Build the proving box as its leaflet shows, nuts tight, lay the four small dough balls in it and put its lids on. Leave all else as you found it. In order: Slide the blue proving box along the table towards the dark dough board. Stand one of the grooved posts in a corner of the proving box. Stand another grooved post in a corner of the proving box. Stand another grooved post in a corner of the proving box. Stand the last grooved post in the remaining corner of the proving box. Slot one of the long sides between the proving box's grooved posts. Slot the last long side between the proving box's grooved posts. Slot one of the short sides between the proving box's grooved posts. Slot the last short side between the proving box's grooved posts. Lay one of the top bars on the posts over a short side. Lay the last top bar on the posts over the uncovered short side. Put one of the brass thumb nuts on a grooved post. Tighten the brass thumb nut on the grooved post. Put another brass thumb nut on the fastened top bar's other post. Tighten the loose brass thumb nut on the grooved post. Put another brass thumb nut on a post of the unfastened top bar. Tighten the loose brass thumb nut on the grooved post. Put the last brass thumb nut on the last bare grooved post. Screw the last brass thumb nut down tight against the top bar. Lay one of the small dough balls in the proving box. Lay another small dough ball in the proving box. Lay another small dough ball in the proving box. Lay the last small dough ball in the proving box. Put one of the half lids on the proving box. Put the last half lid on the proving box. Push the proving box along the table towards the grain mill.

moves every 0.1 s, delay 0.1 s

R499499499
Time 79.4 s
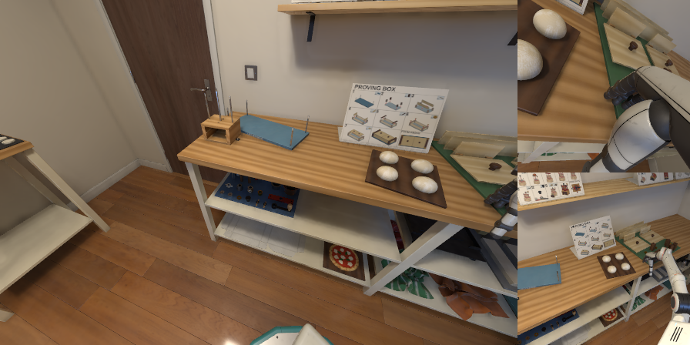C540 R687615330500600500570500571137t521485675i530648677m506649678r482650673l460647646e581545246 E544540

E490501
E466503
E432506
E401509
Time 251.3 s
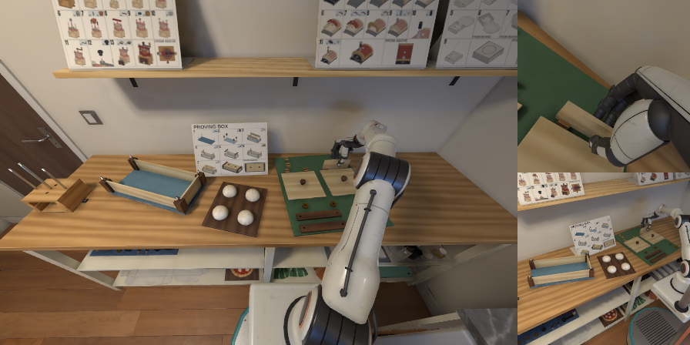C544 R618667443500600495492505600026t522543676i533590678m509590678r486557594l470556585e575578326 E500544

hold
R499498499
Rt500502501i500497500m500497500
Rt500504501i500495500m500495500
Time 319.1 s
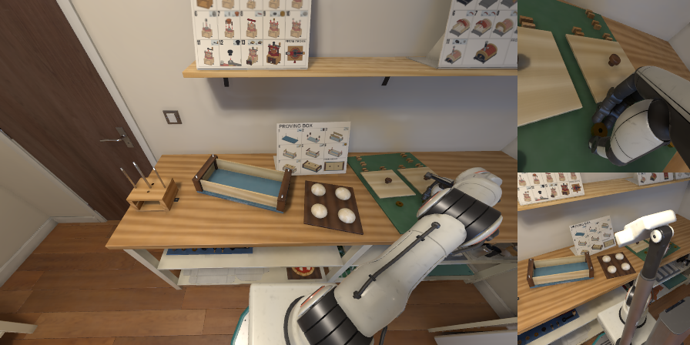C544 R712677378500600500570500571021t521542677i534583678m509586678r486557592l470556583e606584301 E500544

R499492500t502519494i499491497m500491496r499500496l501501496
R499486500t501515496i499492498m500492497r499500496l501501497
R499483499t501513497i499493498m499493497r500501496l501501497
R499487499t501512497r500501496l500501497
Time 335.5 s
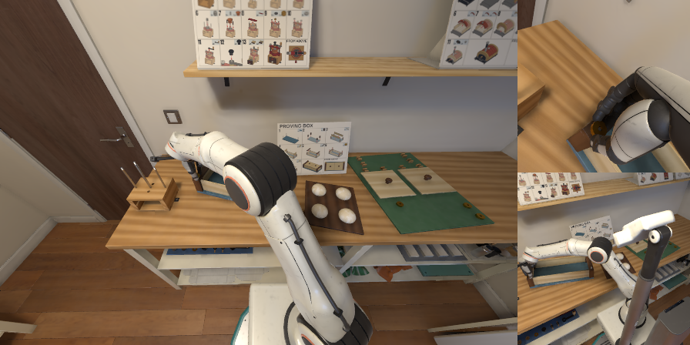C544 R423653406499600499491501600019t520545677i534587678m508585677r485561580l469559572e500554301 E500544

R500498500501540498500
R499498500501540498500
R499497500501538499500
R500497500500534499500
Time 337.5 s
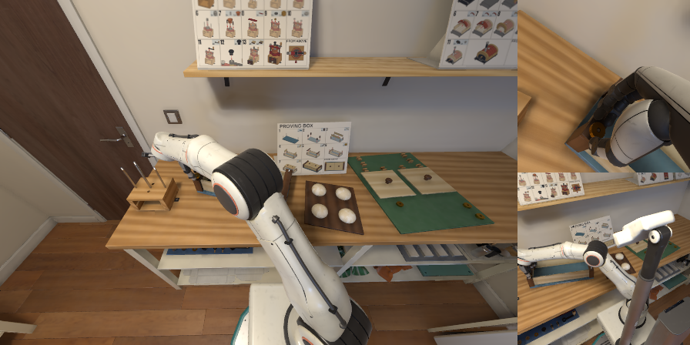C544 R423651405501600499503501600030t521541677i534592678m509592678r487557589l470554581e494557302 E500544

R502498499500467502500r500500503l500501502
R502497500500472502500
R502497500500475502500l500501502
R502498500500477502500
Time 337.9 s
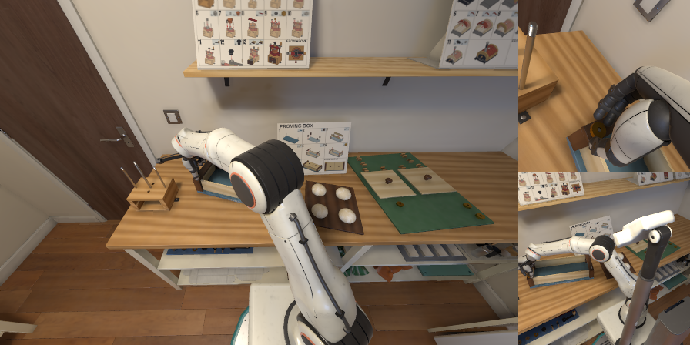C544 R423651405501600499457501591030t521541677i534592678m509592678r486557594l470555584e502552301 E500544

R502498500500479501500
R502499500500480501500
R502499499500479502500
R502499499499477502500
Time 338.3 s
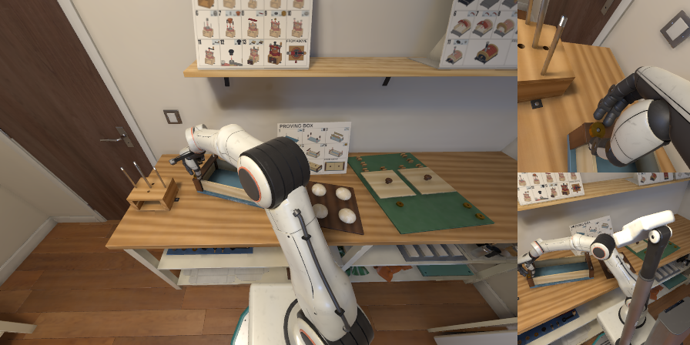C544 R423651405501600500431501572030t521541677i534592678m509592678r486557594l470556585e505552304 E500544

R501498500499476501500
R501498500499474501500
R501498500499472501500
R501498500499468501500
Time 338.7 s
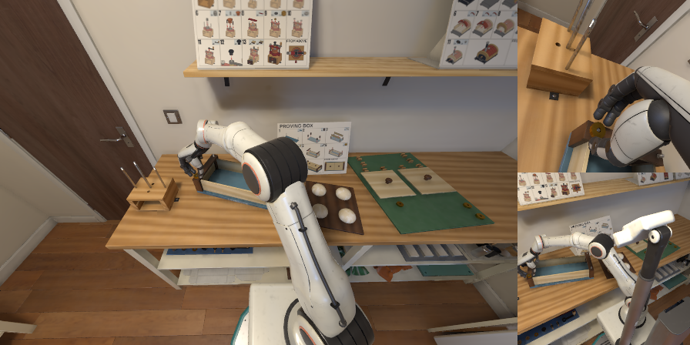C544 R423651405501600501409501542030t521541677i534592678m509592678r486557594l470556585e506556309 E500544

R501499500499464501500
R502502500498466501500
R501505500498471501500t501502500i500499500m500498500
R501505500498480501500t501506500i500495500m500495500
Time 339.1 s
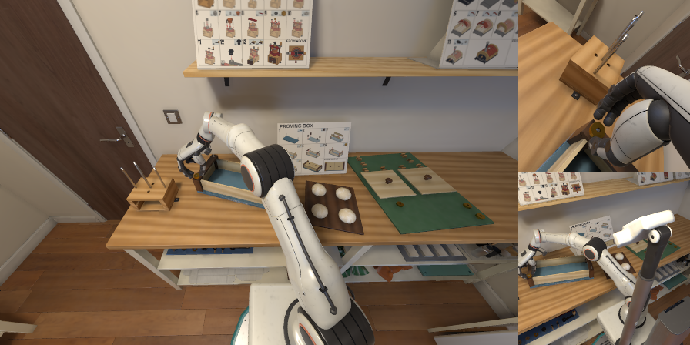C544 R423651406501600501400501493030t521541677i534592678m509592678r486557594l470556585e504567321 E500544

R501503499499489500500i500495500m500495500
R501500498499496500500t500501500i500494500m500494500
Ri500494500m500499500
Ri500497499
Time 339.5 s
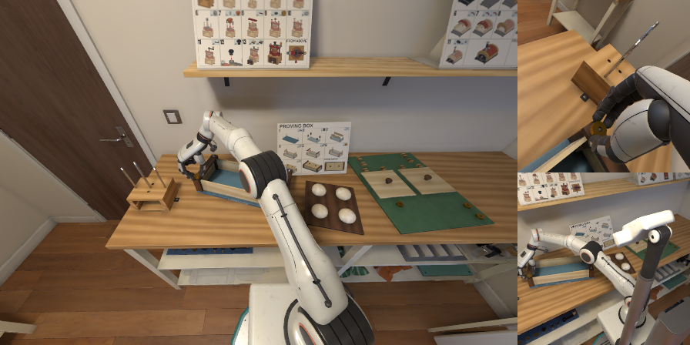C544 R423652406500600500402500479023t521543677i534586678m509587679r486557594l470556585e502576326 E500544

Rt501509498i499498499m500497498r500500499l500500499
Rt501516496i499496498m499493497r500500496l501500496
R501499499
Ri499495498r500500496l501501496
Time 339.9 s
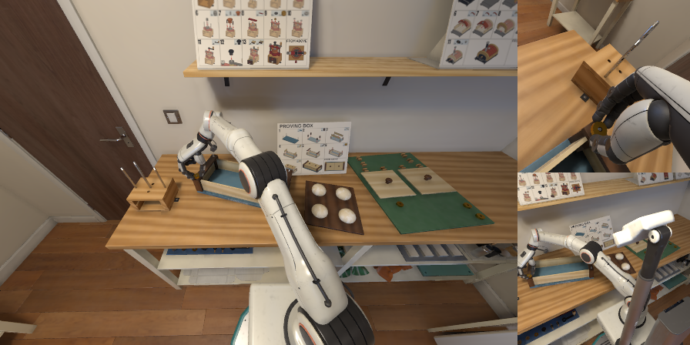C544 R423653406500600500402500479020t521545677i534585678m509587678r486557591l470556582e502576326 E500544

Rr499500496l501501496
R500499499500509500500r499500496
R500499499500522500500r500501496l500501497
R501498498501531500500t501516496i499494499m500494498r500501496l500501497
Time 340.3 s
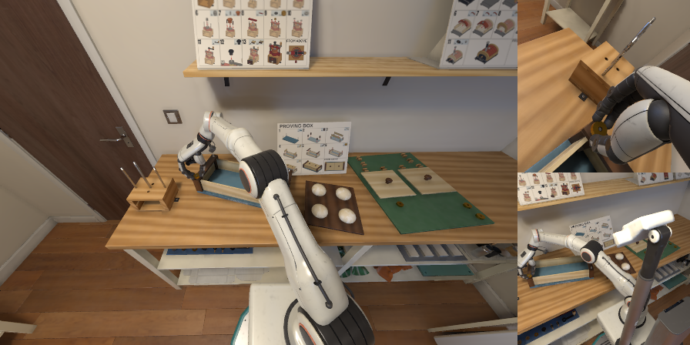C544 R423653406501600499401500488019t521545677i534585678m508586678r486557586l470557578e502575325 E500544

R500499498501535501500t502517495i499493498m500493497r500501496l500501497
R500499499501536501500t503519495m500492497r500501496l500501497
R500498499502533500500i498493498
R500499498502529500500r499502498l500501498
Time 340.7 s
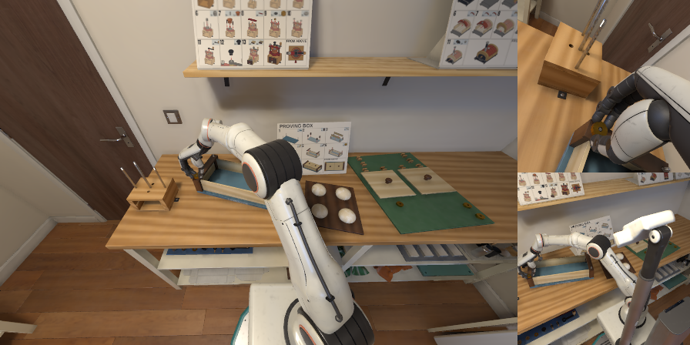C544 R423653406500600498408501538019t520545677i534585678m509586678r486558581l469558574e506560314 E500544

R500499498502527500500
R500499499501524500500
R500499499501522499500r500502499
R500499499501521499500
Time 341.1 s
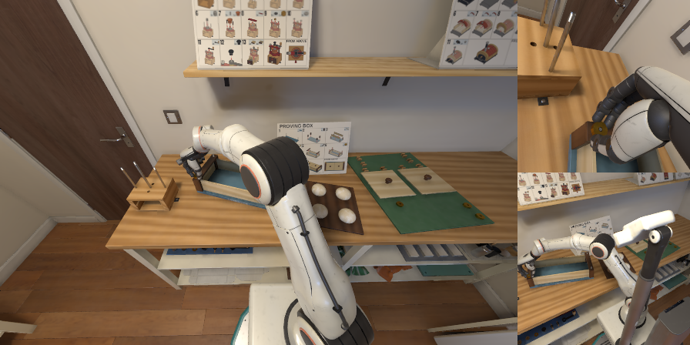C544 R423653406499600498429501570019t520546677i534585678m509586678r486560580l469559572e506554307 E500544

R499499499501521499500
R500499499501521499500
R500499499501522499500
R500499499501524499500
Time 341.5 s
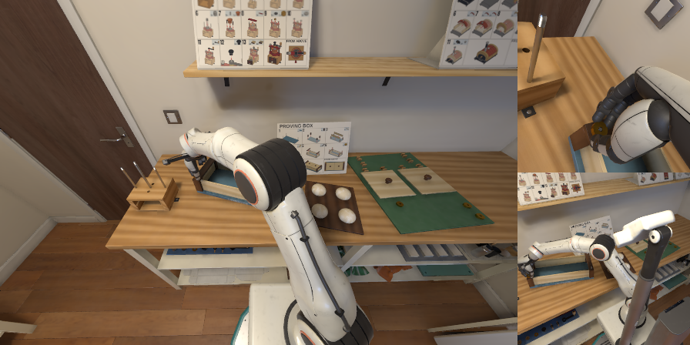C544 R423653406499600498455501589019t520546677i534585678m509586678r486561579l469559572e504552303 E500544

R500499499501528499500
R500498500501532499500
R499498500501536498500
R499498500501540498500
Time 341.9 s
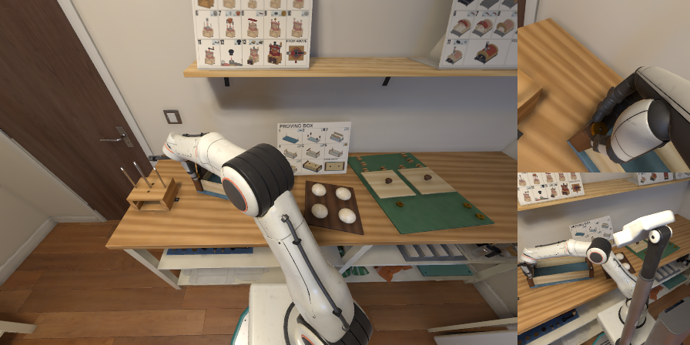C544 R423653406499600499497501600019t520546677i534585678m508586678r486561579l469559572e499554301 E500544

R500498500501541499500
R500498500501539499500t505519494
R500498501500536498500
R500498501500532498500
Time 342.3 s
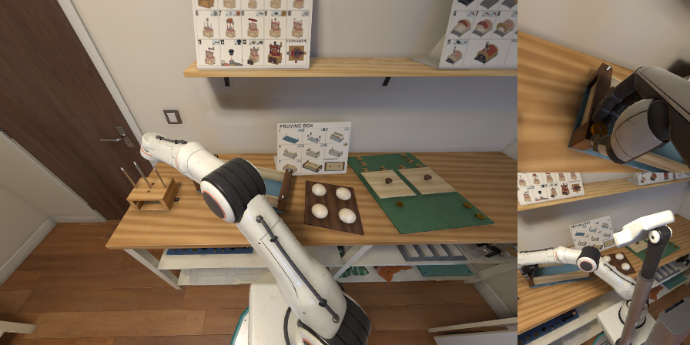C544 R423653406499600500553501585019t520546677i534585678m508586678r486561579l469559572e487565305 E500544

R500498501500526499500
R500498501500521499500t503511497i499495498m500495498
R501498500500515500500t501502500i500499500m500499500
R501497500500508500500t500499500i500501500m500501500
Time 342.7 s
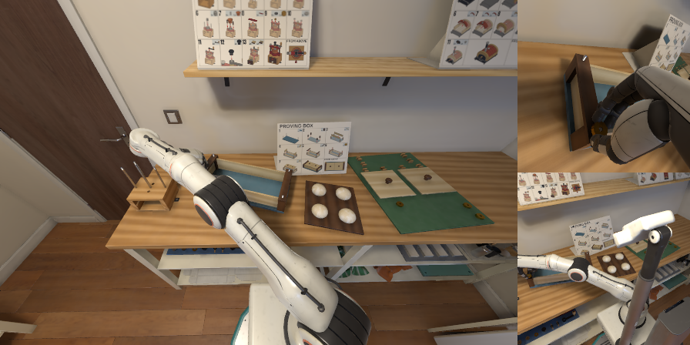C544 R423653406500600500580500560019t519546677i534585678m508587678r486561579l469559572e478584312 E500544

R501496500t501498500i500502500
R501495499500498500500t501498500i500502500m500501499
R502494499500490500500t501498500i500503500m500502499
R502494498500483500500t501496500i500505500m500504499r500498503l501498503
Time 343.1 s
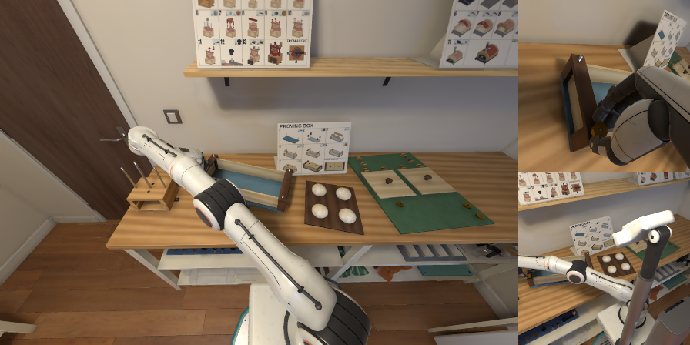C544 R423652406500600500581500559024t520543677i534588678m508590678r486561579l469559572e476588313 E500544

R502495497500480500500t501497500r500499505l500498505
R501496498500475500500t501499500m501501500r500496507l501496506
R501497499500469501500r500498508l501498507
R502498498500465501500r500500505l501500505
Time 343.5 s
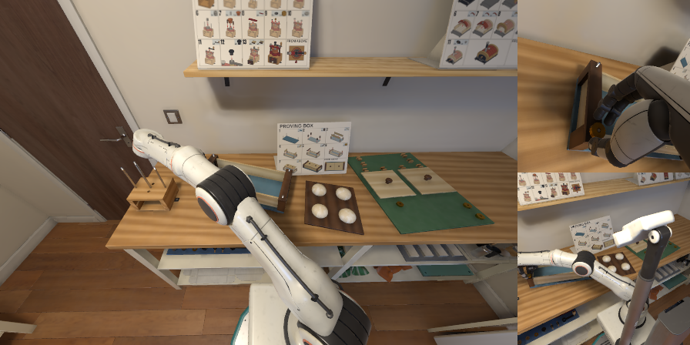C544 R423651406501600499556500583031t521540677i534592678m509593678r486558586l469555578e483572308 E500544

R503498498501461501500r500500506l500501504
R502498498501459501500r500500503l501500503
R502497498500462502500r500500503
R502498499500464502500r500500501
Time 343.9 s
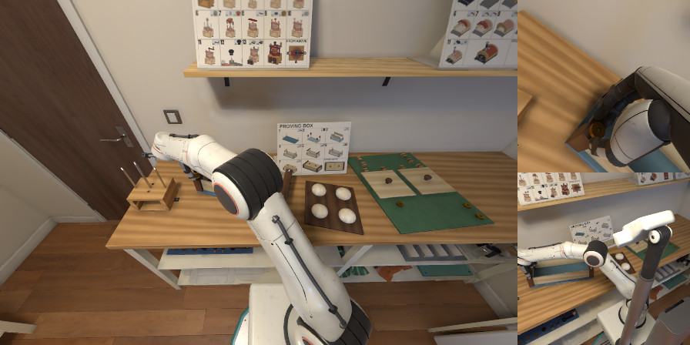C544 R423651405502600499502501600030t521541677i534592678m509592678r486557593l470555584e495557302 E500544

R502498500500467502500l500500501
R503498500500471502500
R503498500500475502500
R502497500500478502500
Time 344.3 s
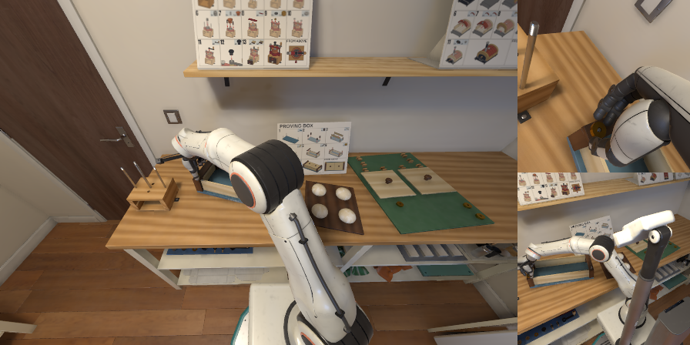C544 R423651405502600499456501590030t521541677i534592678m509592678r486557593l470555585e502552301 E500544

R502498500500479502500
R502499500500479501500
R502499500500479501500
R501498500499478501500
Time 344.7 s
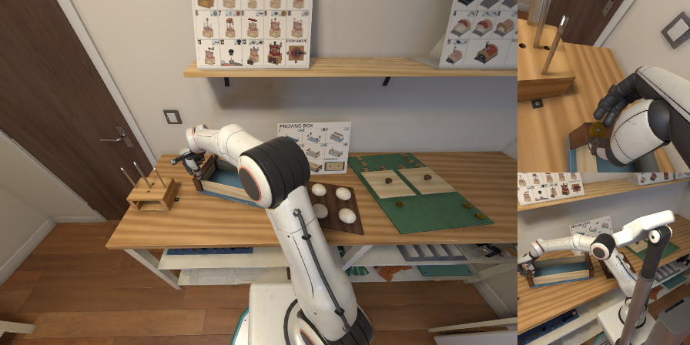C544 R423651405501600500430501572030t521541677i534592678m509592678r486557593l470555585e505552304 E500544

R502498500499476501500
R502499500499473502500
R501499500499471502500
R501499501499467501500
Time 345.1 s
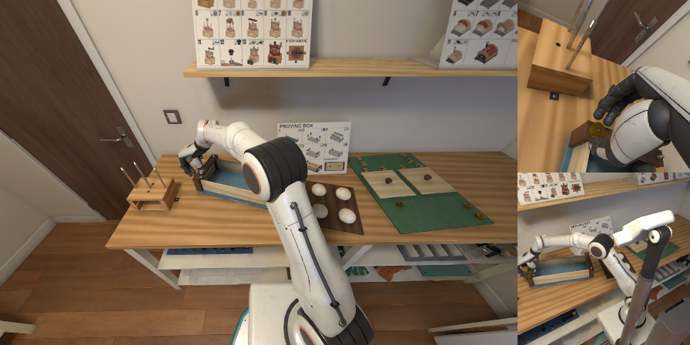C544 R423651406501600501409500541030t521541677i534592678m509592678r486557593l470555585e506556310 E500544

R501499500499464501500
R502501500498467501500
R502504500498471501500t500503500i500498500m500498500
R501505500498480500500t500506500i500494500m500495500
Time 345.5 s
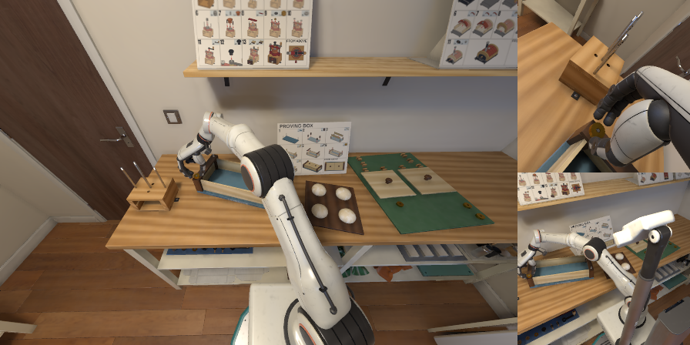C544 R423651406500600501400500493030t521541677i534592678m509592678r486557593l470555585e504568321 E500544

R501503499499490500500
Rt500500499i500494500m500495500
Rt500500499i500499500m500499500
R500500499t501508498i499497499m499498499r500500499l500500499
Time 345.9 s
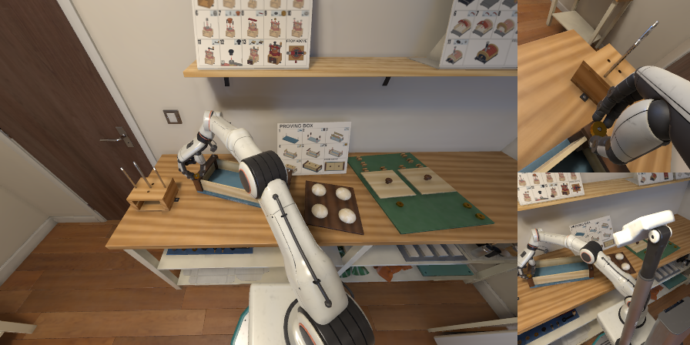C544 R423652406500600500402500479023t521542677i534587679m509587678r486557593l470555585e502576326 E500544

Rt502516497i499495498m499496498r500500496l501500496
Rt502522494i498492497m499493497
Rm500493497r500500496l501501496
Rt501519494r500500496l501501496
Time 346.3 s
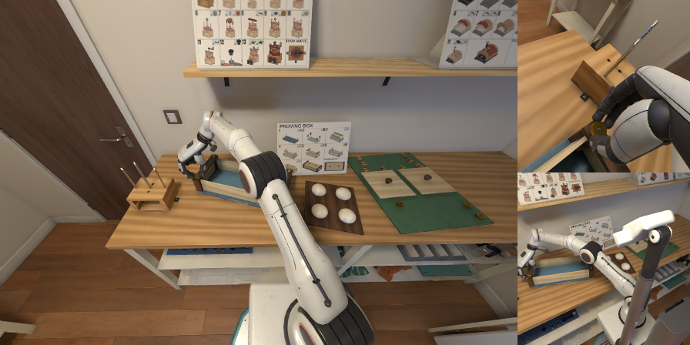C544 R423653406500600500402500479021t521545677i534586678m508587678r486557590l470555581e502576327 E500544

R500499499500510500500t501519495r500500496
R500499499500523500500r500501496l500501497
R500498498501531500500r499501496l500501497
R499499498501535501500
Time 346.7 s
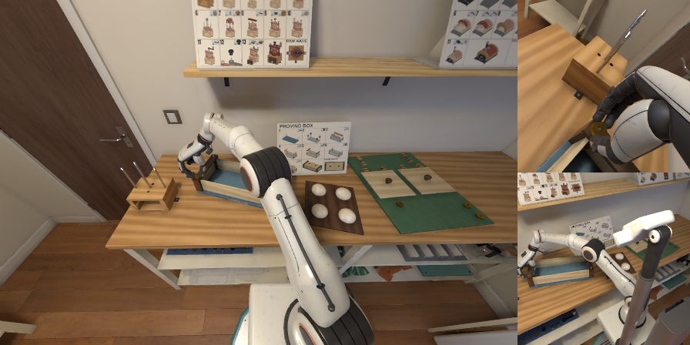C544 R423653406501600499400501501021t521545677i533586678m509587677r486558585l470557577e503571323 E500544

R499499499501536501500r499501496l500501497
R499498499501532500500
R499499499502529500500
R500499499502527500500t504519494r500502499l500501499
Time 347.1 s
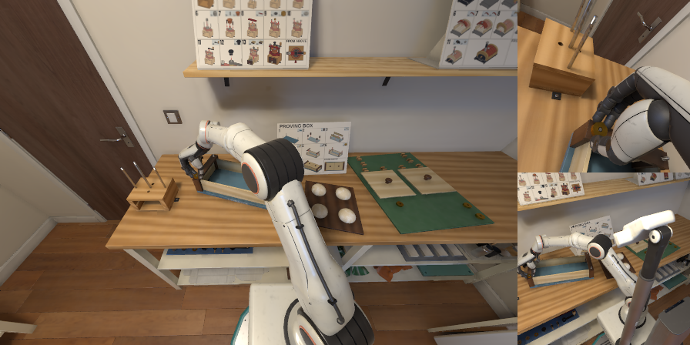C544 R423653406500600498413501549020t520544677i533585677m509586677r486559581l469558573e506558312 E500544

R500498499502524500500
R499499500502522500500
R499498500502521499500
R499498500501520499500
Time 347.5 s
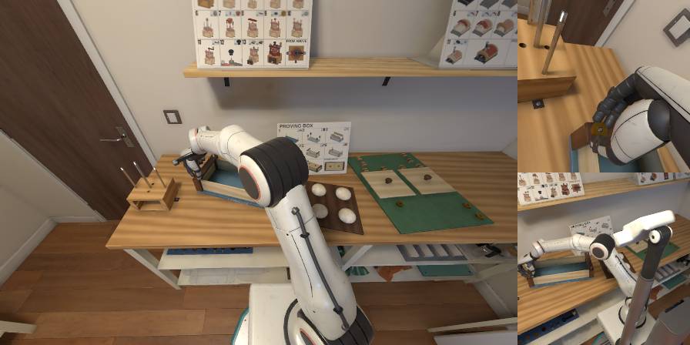C544 R423653406499600499433500574020t520544677i533585677m509586677r486560580l469559573e505553305 E500544

R500498500501521499500
R500498500501523499500
R499498500501524499500
R499498500501528499500t504520495i499494498r500501499
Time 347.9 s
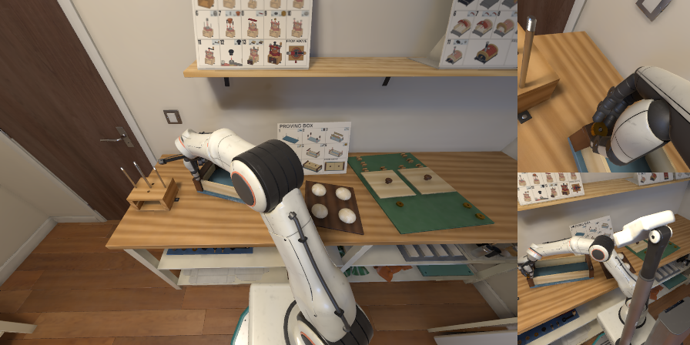C544 R423653406500600498464501593020t520544676i533585677m509587677r486560580l469559573e502553302 E500544

R500498500502532499500
R500498501502537499500
R500498501501540499500
R500498501501540499500
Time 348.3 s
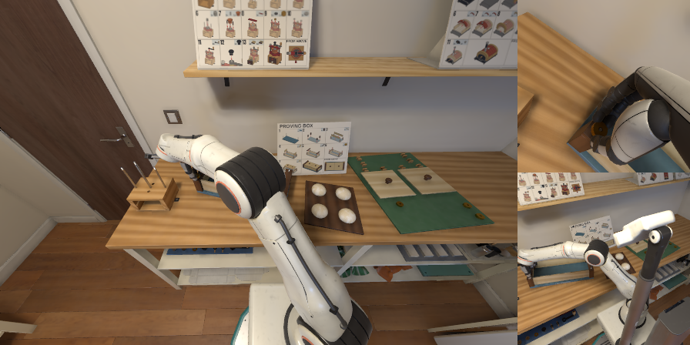C544 R423653406499600499513501599020t520545677i533585677m509587677r486561580l469559572e496556302 E500544

R500498501501539498500
R500498502500536498500
R500498502500530499500
R501497501500526499500
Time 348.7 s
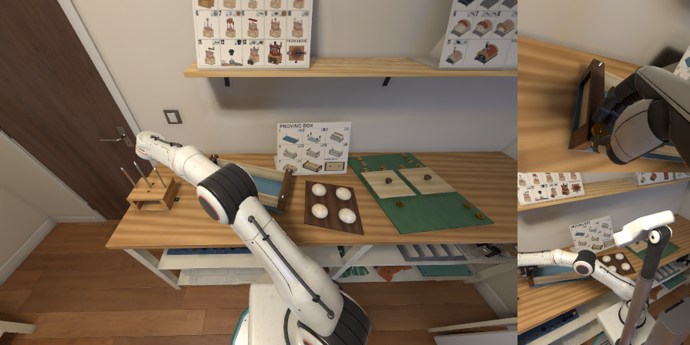C544 R423653406499600500564501577020t519545677i533585677m509587678r486561579l469559572e484571308 E500544

R502497501500521499500t503510497i500497499m500495498
R501498500500514499500t500501500i500499500m500499500
R502497500500507500500t500499500i500501500m500501500
R502496499t500498500i500502500
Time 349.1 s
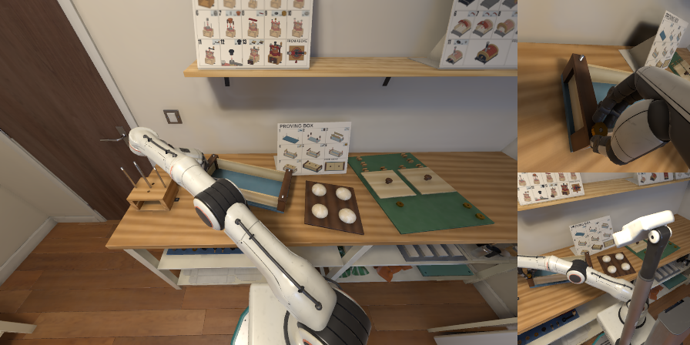C544 R423653406500600500582500557022t519544677i534585678m509589678r486561579l469559572e476588313 E500544

R502495499500497500500t500498500i500503500m500501499
R501495498500490499500t500498500i500503500m500502500
R501495497500484500500t500497500i500503500m500503500
R501495497500480500500t501498500i500503500m500502500r500500504l501498503
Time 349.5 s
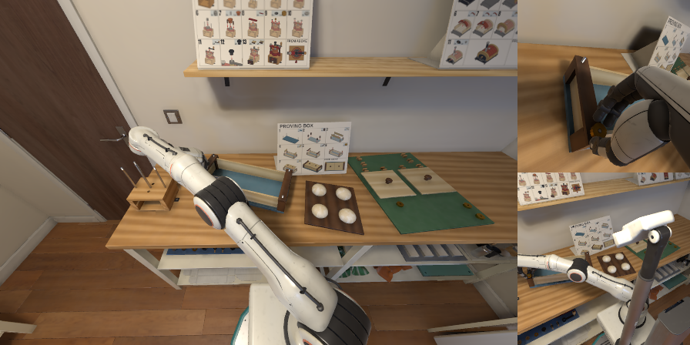C544 R423652406500600500579500562026t519542677i533588678m509590678r486561579l469559572e477585312 E500544

R502496497500475500500r500499506l501496505
R502498498500470501500t502500500r500495507l501498507
R502498498500465501500i500501500r500497507l500499504
R502498498501461501500r499501505l500500502
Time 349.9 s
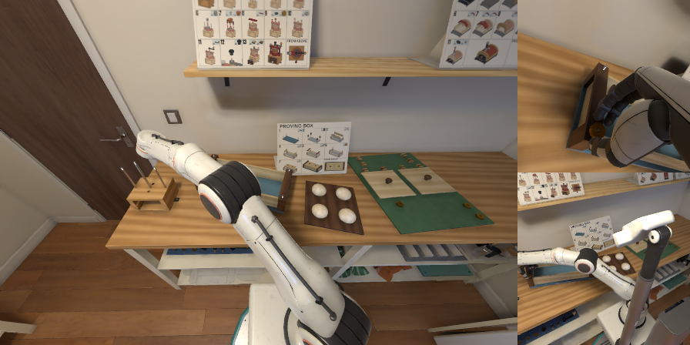C544 R423651406501600499545500589030t521540677i533591678m509592678r486557587l469556579e485568306 E500544

R502498498501459502500r500501505l500500502
R502497498500461502500r500500503l501500502
R502497499500463502500l501500502
R502498499500468502500r500499502l501500502
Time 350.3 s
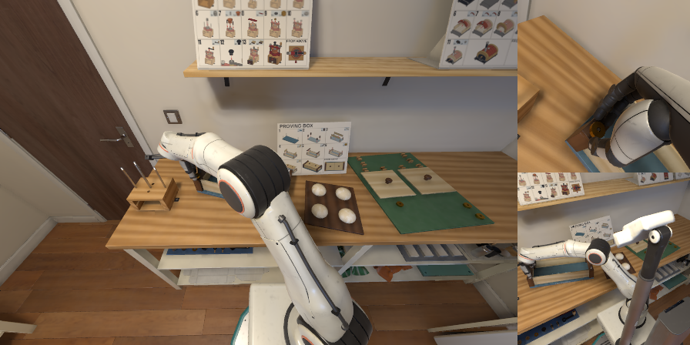C544 R423651406502600499487501599031t521540677i534592678m509592678r486558592l469556581e497555301 E500544

R503498500500473502500l500500503
R502498500500476502500
R502497500500478502500
R502498500500479501500l501500501
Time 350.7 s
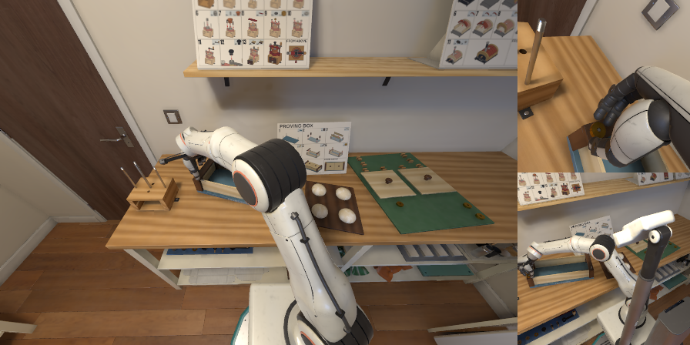C544 R423651406501600500449501586031t521540677i534592678m509592678r486557594l469556584e503552302 E500544

R502499500499479501500
R502499500499478501500
R502498500499478502500
R501498499499476502500
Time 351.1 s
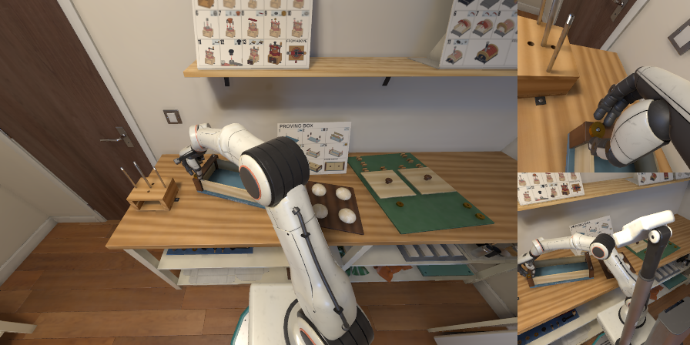C544 R423651406502600500425501566031t521540677i534592678m509592678r486557594l470556585e506553305 E500544

R501499500499473502500
R501499500499471501500
R502499500499467501500
R501499500499464501500
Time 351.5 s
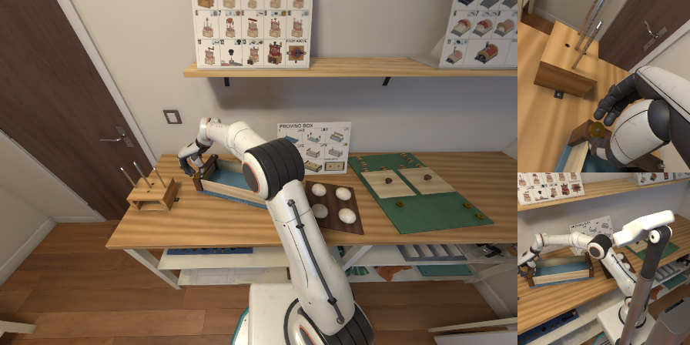C544 R423651406501600501405501530031t521540677i534592678m509592678r486557594l470556585e506558312 E500544

R501501501499467501500
R501504500498472501500t500503500m500498500
R502505499498481500500t500506500i500497501m500495500
R501503499498490500500
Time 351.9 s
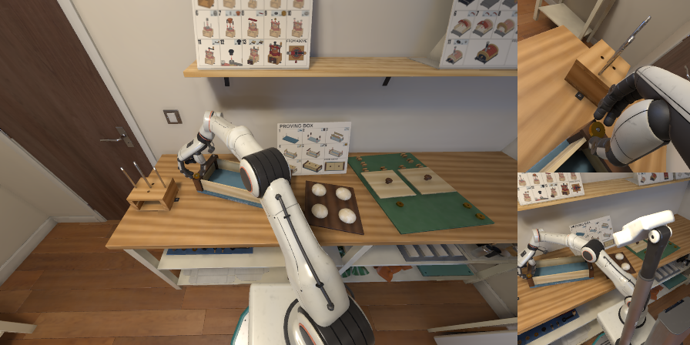C544 R423652406500600501401500484028t521542677i534592678m509591678r486557594l470556585e503572324 E500544

R500500498t500505500i500495500m500495500
R501499498499499500500t500500499i500493499m500495500
Rt500503499i500498499m500499500
R501500499t501510497i499496498m500497498r500501498l500500498
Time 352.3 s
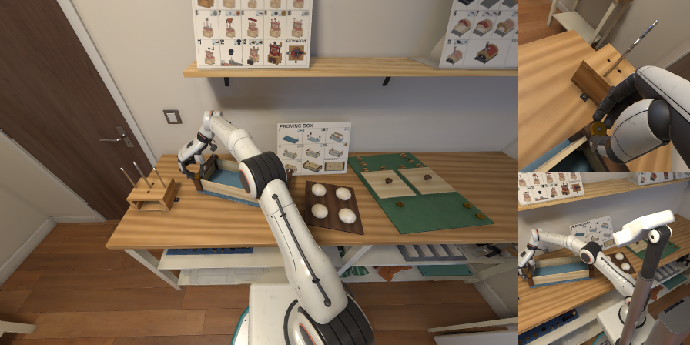C544 R423653406500600500402500479022t521543677i534587679m509586679r486557594l470556585e502577327 E500544

Rt502518496i499494498m500495497r500500496l500500496
Rt502521495i499491498m500493497r500500496l501500496
R501499499500501500500t502519495r500500496l501501496
R500499498500511500500i498491497m499492497r500500496l501501496
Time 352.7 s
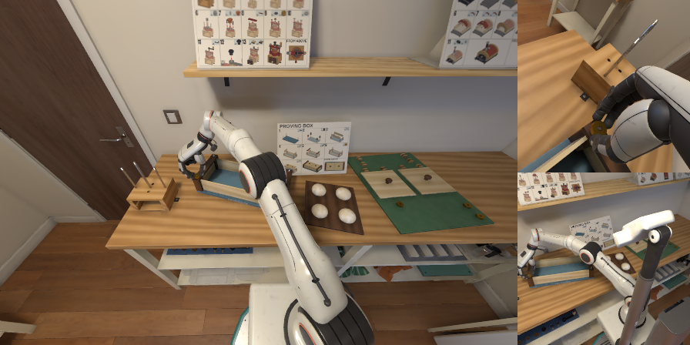C544 R423653406500600500402500479020t521546677i534587678m509586678r486557590l470556581e502577327 E500544

R500499498501523500500r500500496
R500499498501531500500t503518494r500501496l500501497
R500499498501535501500m500493497r500501496l500501497
R501499498501535501500
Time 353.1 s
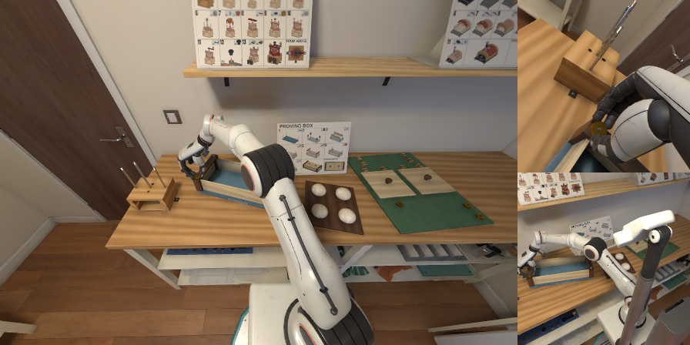C544 R423653406501600499401501514020t521545677i534587678m508585677r486557585l470558576e504567320 E500544

R501499498502533500500r499501496l500501497
R500499498502530500500
R500499498502526500500
R500499498501523499500r500502499l500501499
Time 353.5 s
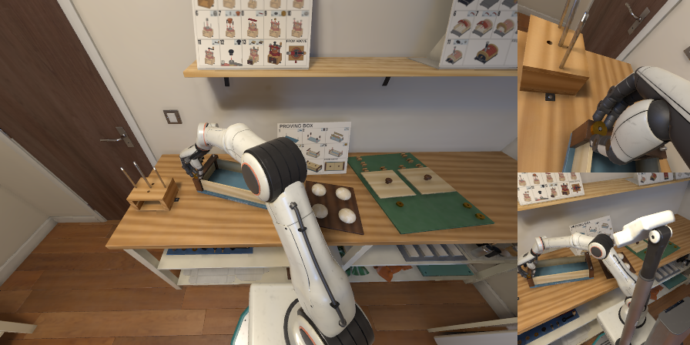C544 R423653406499600499418500558020t521546676i534587678m509586677r486558581l469559573e506556310 E500544

R500499498501522499500
R500498499501522500500
R500498498501522499500r499502499
R500499498501521499500
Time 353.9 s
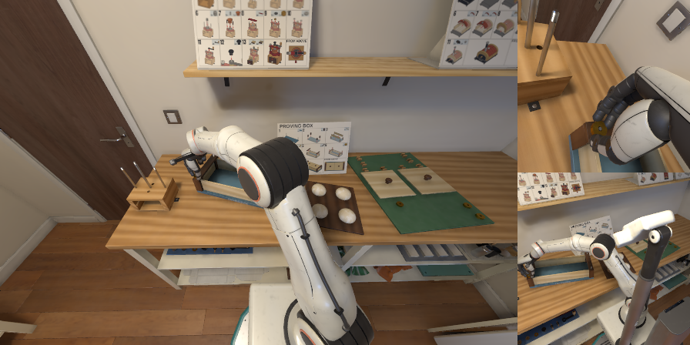C544 R423653406499600499442501581020t521546676i534587678m509586677r486560580l469560572e505553304 E500544

R500499498501522499500
R500498499501524499500
R500498499501529499500
R500498499501533499500
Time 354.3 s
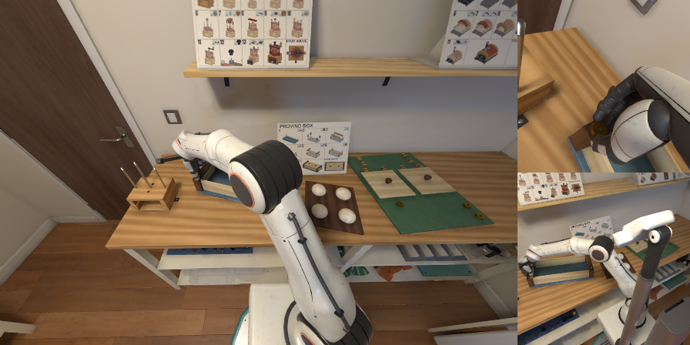C544 R423653406499600499468501595020t521546676i534587678m509586677r485561580l469560572e502553302 E500544

R500498499501536499500
R500498500501540498500
R499498500501541498500
R500498500501539499500
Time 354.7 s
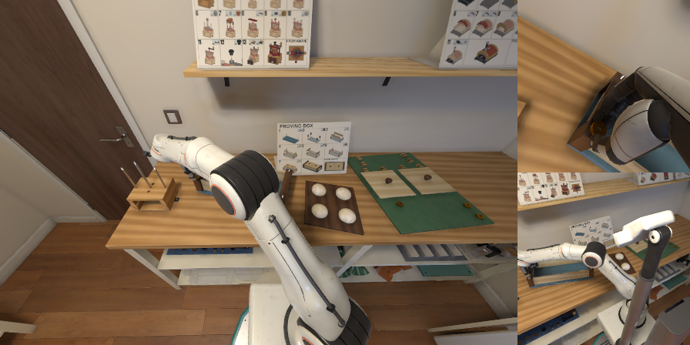C544 R423653406499600499529501596020t521546676i534587678m509586677r485561580l469560572e493559303 E500544

R500498500500535499500
R500498500500531499500
R501497500500527499500
R501497500500520499500t502509498i499496499m500496499
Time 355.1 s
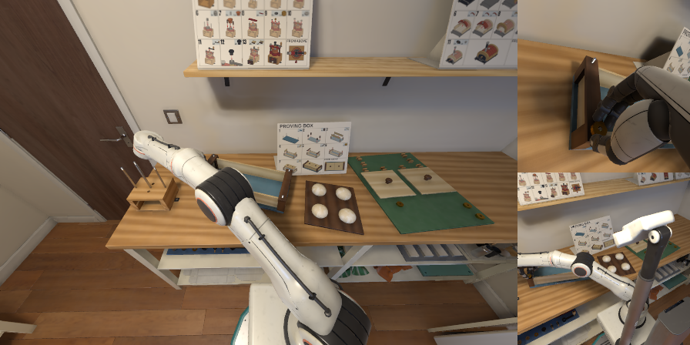C544 R423653406499600500571500570020t521546676i534587678m509586677r485561580l469560572e482575309 E500544

R501498500499513499500t501500500i500501500m500499500
R501497499499507500500t500499500m500501500
R501496499500503500500t500499500i500501500m500501500
R501495499500496500500t501498500i500502500m500502499
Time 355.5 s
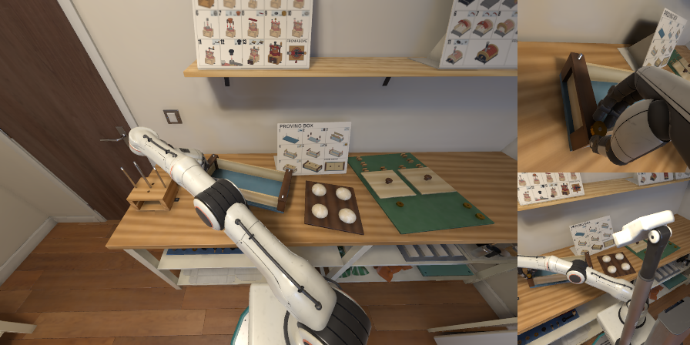C544 R423653406500600500583501556024t520544677i534589678m509588678r485561580l469560572e476588313 E500544

R501494499500487499500t501498500i500503500m500502499
R502494499500482500500t500497500m500502499
R501495498500477500500t500498500i500501500m500502500r500499502l500499502
R501497498500472501500r500500505l501497507
